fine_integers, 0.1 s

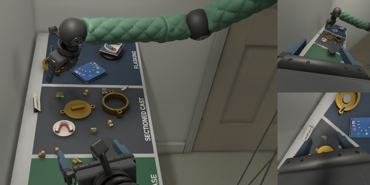R 873 -353 107, 25 -20 -95, -64 -76 -1, 81. L 783 192 327, 26 -90 -36, -96 -27 -2, 110. Camera 813 713 948, -16 -74 -65, -99 12 11
87334,-35287,10701,28182,-10302,4642,8130,78324,19183,32662,17040,-13091,11971,11000

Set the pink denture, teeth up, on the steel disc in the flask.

86717,-30078,10649,27759,-10959,4627,8130,78315,19206,32662,17040,-13094,11983,11000
